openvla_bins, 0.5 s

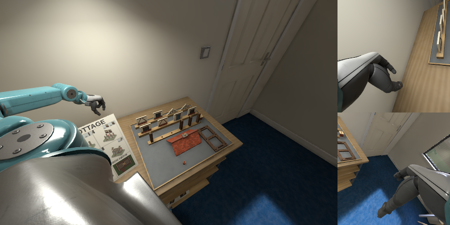R 407 195 250, 0 75 66, 68 -48 55, 96, tips 15 -12 123, 21 106 124, 4 106 125. L -402 -9 689, 0 74 68, -17 67 -73, 17, tips 15 -24 124, 15 -69 126, 6 -43 74. Base. Head 43 41. Camera 620, 0 -75 -66

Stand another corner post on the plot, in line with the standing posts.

128 128 128 128 128 128 255 128 128 128 128 128 128 128 128 128 222 118 140 128 161 156 46 128 128 128 128 128 128 128 128 128 128 128 128 128 128
